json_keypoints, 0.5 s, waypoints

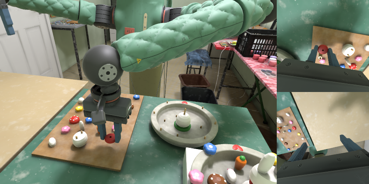R 755 -303 295, 0 0 -100, 0 -100 0, 110. L 869 115 57, 0 0 -100, 0 -100 0, 33. Camera 1185 274 406, -83 -21 -51, -25 97 1
{"right": {"points": [755.1, -302.9, 415.3, 754.8, -237.9, 295.3, 754.8, -367.9, 295.3]}, "left": {"points": [868.6, 115.1, 177.2, 869.1, 88.8, 57.2, 869.1, 141.5, 57.2]}}

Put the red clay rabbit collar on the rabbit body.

{"right": {"points": [754.6, -302.2, 415.9, 754.4, -237.3, 295.8, 754.4, -367.3, 296.0]}, "left": {"points": [773.1, 242.0, 227.6, 773.2, 219.0, 107.6, 773.2, 264.7, 107.6]}}
